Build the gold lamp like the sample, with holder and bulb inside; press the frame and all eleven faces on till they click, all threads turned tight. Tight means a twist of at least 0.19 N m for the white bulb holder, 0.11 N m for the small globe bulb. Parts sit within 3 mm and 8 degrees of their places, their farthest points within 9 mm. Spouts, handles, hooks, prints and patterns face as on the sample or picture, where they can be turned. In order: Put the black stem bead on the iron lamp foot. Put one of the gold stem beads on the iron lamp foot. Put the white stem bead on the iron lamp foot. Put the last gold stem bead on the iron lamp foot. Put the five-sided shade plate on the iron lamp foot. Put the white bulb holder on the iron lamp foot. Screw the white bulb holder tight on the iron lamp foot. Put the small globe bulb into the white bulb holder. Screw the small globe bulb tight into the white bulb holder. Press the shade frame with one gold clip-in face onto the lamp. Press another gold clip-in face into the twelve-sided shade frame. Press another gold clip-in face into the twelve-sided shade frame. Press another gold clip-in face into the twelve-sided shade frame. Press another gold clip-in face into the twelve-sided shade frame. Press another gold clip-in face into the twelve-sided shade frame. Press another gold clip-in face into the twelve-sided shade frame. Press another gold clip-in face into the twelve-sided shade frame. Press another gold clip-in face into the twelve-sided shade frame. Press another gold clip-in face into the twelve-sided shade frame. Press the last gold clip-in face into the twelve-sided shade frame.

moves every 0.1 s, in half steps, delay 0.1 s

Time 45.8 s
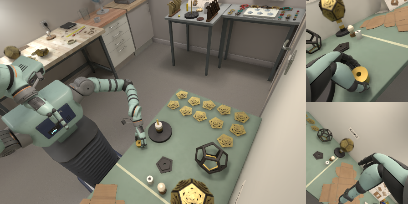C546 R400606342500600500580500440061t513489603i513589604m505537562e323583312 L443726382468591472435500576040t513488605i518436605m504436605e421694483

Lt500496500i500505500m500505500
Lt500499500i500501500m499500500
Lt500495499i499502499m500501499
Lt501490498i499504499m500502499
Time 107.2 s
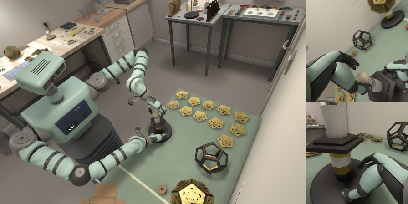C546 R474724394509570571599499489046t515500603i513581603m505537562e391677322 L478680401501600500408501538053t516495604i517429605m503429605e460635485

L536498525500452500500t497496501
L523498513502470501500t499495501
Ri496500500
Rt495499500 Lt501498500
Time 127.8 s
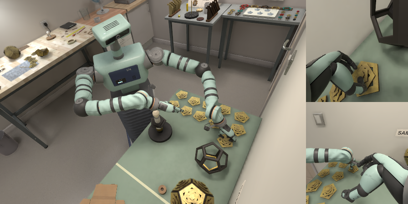C546 R504668397550570550572498431047t513499603i513580603m505537563e391641390 L569726377500600500419500558013t514479590i514443591m505463563e550666464

L499502502
hold
hold
Lt500497500i500502500
Lt501495500i501504500
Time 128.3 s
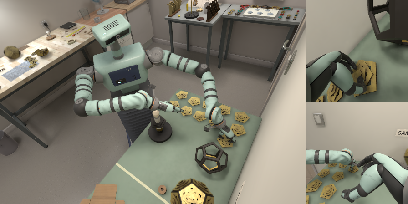C546 R504668397550570550572498431047t513499603i513580603m505537563e391641390 L569727377500600500419500558013t514479590i514443591m505463563e550667464

Li501504500
Li500505500
Lt500498500i500504500
Lt500502500i500501500
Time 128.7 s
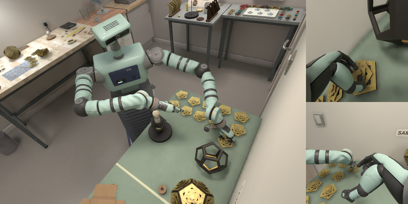C546 R504668397550570550572498431047t513499603i513580603m505537563e391641390 L569727377500600500419500558007t515475591i515446591m505463563e550667464

Lt500500499i501502499m500500498
Lm500500497
Lt500498499i500503499
Lt500497499m500500497
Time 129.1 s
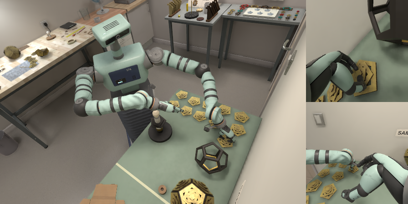C546 R504668397550570550572498431047t513499603i513580603m505537563e391641390 L569727377500600500419500558008t515476590i515448591m505463561e550667464

Li500503499
Lm500500497
hold
Lm500500498
R491496502 L498492501
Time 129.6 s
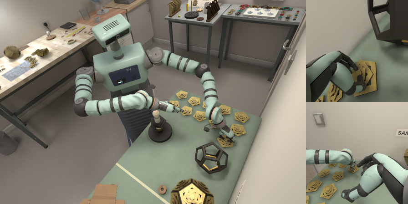C546 R504668397550570550572498431047t513499603i513580603m505537563e391641390 L569727377500600500419500558008t515476590i515448592m505463557e550667464

R482496499 L498486501
R460498493 L498470501498502501500
R440498485 L499450498
R422496481 L500420487499506502500
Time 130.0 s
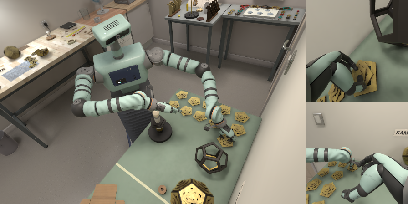C546 R500668396550570550572498430047t513499603i513580603m505537563e386641389 L570725376500600499419500558008t515476590i515448592m505463556e550666465

R418496480 L500396479499512502500e500458485
R436498485 L492390471498516501500e496456478
R459498492 L482392463498520501500e489462472
R482498497 L469402456498520501500e482470461
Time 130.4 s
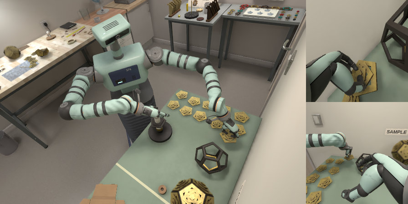C546 R485668392551570550572498430047t513499603i513580603m505537563e371641387 L569705372498600498424500565008t515476590i515448592m505463556e551657463

L451414448498520499500e473474450
R498498501 L431432443501518498500
L418450439501514498500
L411476441501510496500
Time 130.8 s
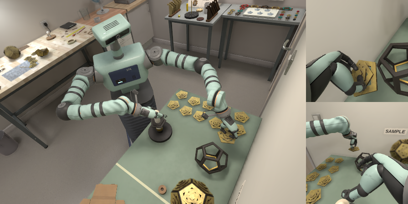C546 R483668391550570550572498431047t513499603i513580603m505537563e369641388 L559686360498600498435500576008t515476590i515448592m505463556e546650453

L415496448501508496500
L444508469
L474512488
hold
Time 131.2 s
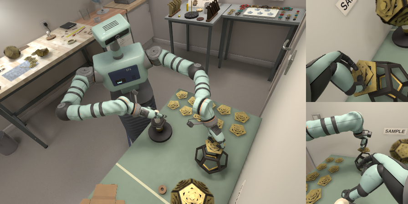C546 R482668391550570550572498431047t513499603i513580603m505537563e369641387 L543685349500600500439500579008t515476590i515448592m505463556e537650442

hold
hold
L498496501
hold
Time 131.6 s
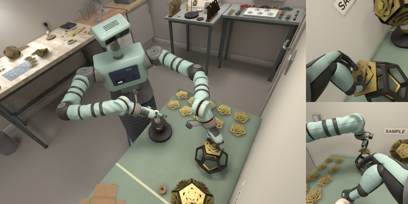C546 R483668391550570550572498431047t513499603i513580603m505537563e369641388 L542686348500600499439500579008t515476590i515448592m505463556e536651442

L498498501
L497504503
L496510501
L496518499499502502500
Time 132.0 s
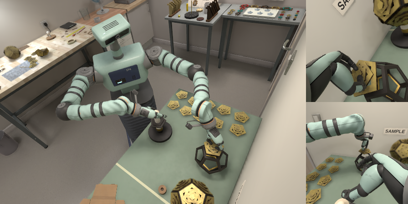C546 R483668391550570550572498431047t513499603i513580603m505537563e369641388 L542687348500600499439500579008t515476590i515448592m505463556e536651442

L494526498
L494524500498500501500
L495516503
L497510503
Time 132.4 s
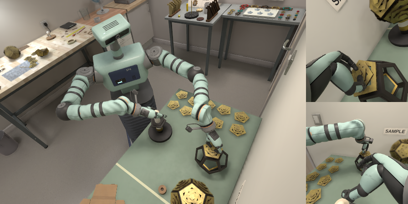C546 R483668391550570550572498431047t513499603i513580603m505537563e369641388 L541692347498600499440500580008t515476590i515448592m505463556e536654442

L497510503
L498510501
L499510502
L499510504
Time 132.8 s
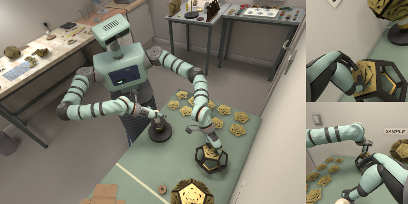C546 R483668391550570550572498431047t513499603i513580603m505537563e369641388 L541695347498600498440501580007t515476590i515448591m505463556e536656442

L499512504
R500498500 L499512502
hold
hold
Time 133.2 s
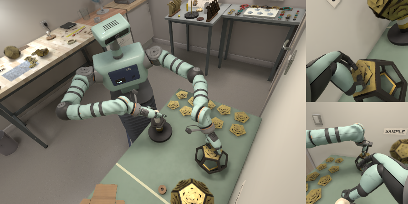C546 R482668391550570550572498431047t513499603i513580603m505537563e369641388 L541696347498600498440501580007t514475589i515447591m505463556e536656442

L499504502t500496500i501506499m500500499
L499498502t500495499i501507498m500499498
R494498498 L499494502
R483498495497502503500 L497488503t500494498m500499498
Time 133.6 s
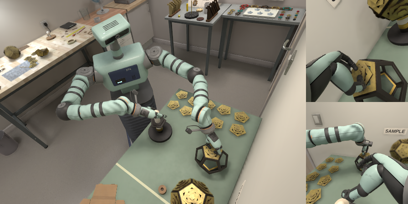C546 R482668391550570550572498431047t513499603i513580603m505537563e369641387 L541696347498600498440500580008t514475590i515448591m505463555e536656442

R458502481493504508500 L491466510500502500500
R432506470490506512500 L482440520
R416508465486508519500 L465422536499506502500e520460518
R411508462482512526500 L450408550497510503500e527456529
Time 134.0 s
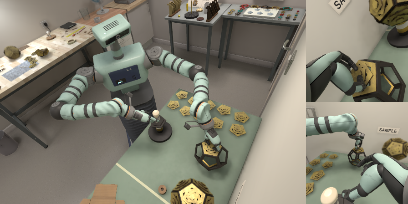C546 R472670385547576544569499428047t513499603i513580603m505537563e362639388 L539687350498600498441500581008t514475591i515448591m505462553e537653443

R417508461478514531500 L444408557496512505500
R423508463477516535500 L441412558498514506500
R425508464475516536500 L441418560498518506500
R425508464475516536500 L437418559496520505500
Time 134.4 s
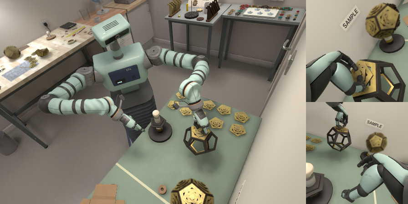C546 R453673376531591526561502420047t513499603i513580603m505537563e352630392 L526668362495600495449501586008t514475591i515448591m505462553e544644451

R423510463475516534500 L433424560499522504500
R418510459476516533500 L430426561499524502500
R415510456481512528500 L428430560500524500500
R419510458486510521500 L426434562502522499500
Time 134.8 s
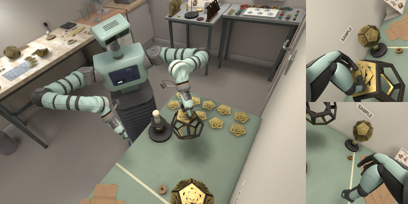C546 R435676366510599507550501414047t513499603i513580603m505537563e347622396 L512652375493600494465503593008t514475591i515448591m505462553e547636457

R436508469490506514500 L421440564503522497500
R459504482493504508500 L418444566503520497500
R481500492 L416450567503516497500
L413458569505514497500
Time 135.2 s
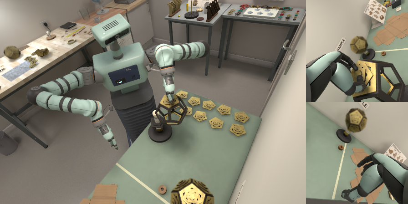C546 R423678359501600500547500412047t513499603i513580603m505537563e340621399 L495640389495600496479503598008t514475591i515448591m505462553e545626459

R499498502 L413472569505512497500
L419488562503510497500
L447500541502506499500
L476506518
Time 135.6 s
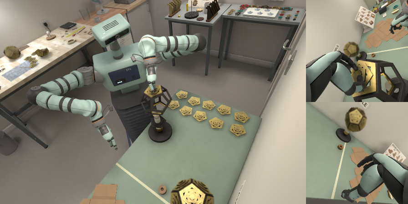C546 R423678359501600500547500412047t513499603i513580603m505537563e340621399 L478636402498600498487501599008t514475591i515448591m505462553e540616458

L494506507502502501500
hold
hold
hold
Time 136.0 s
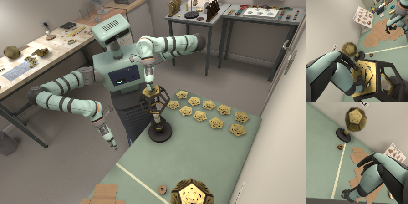C546 R423678359501600500547500412047t513499603i513580603m505537563e340621399 L476638403498600499488500599008t514475591i515448591m505462553e539615457

hold
hold
hold
hold
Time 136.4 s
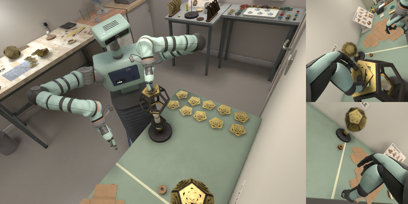C546 R423678359501600500547500412047t513499603i513580603m505537563e340621399 L476638403498600499488500599008t514475591i515448591m505462553e539615458

hold
L498508501
L496522501501500498500
L494536498501498496500
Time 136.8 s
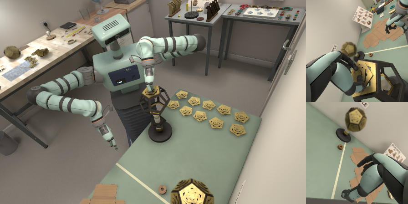C546 R423678359501600500547500412047t513499603i513580603m505537563e340621399 L476640403498600500488500599008t514475591i515448591m505462553e539616457

L495548496
L496554499e507538483
L498552501e506538485
L499552502
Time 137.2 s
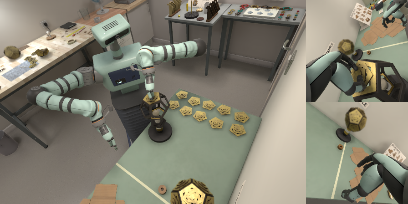C546 R423678359501600500547500412047t513499603i513580603m505537563e340621399 L475651402499600500487500599008t514475591i515448591m505462553e540621454

L501548502
L501538504
L499526504
L499512502
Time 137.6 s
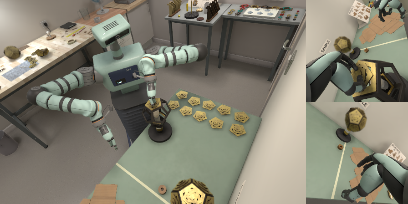C546 R423678359501600500547500412047t513499603i513580603m505537563e340621399 L475661402499600500487500599008t514475591i515448591m505462553e542627453

hold
hold
hold
hold
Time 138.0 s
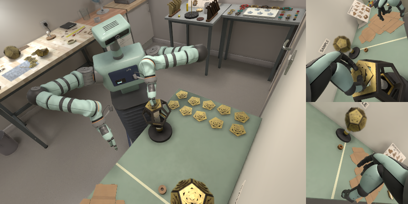C546 R423678359501600500547500412047t513499603i513580603m505537563e340621399 L475662402499600500487500599008t514475591i515448591m505462553e542628453

L497498503
L495500503
L496502501501500498500t502494497i501505498
L493502502
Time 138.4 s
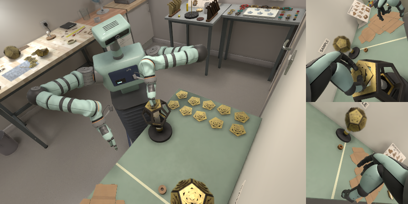C546 R423678359501600500547500412047t513499603i513580603m505537563e340621399 L475663402499600500487500599008t514475591i515448591m505462553e542628453

L491502504
L493502502498500499500
L495504503
L497506503
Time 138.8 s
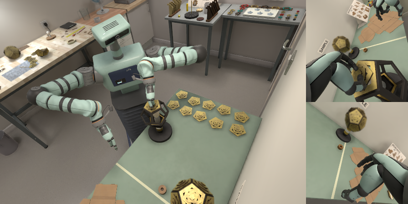C546 R423678359501600500547500412047t513499603i513580603m505537563e340621399 L473664402500600500487500599008t516475590i515448592m505462553e541628451

L499506502
L503506503
L508506502t499495498
L510508501
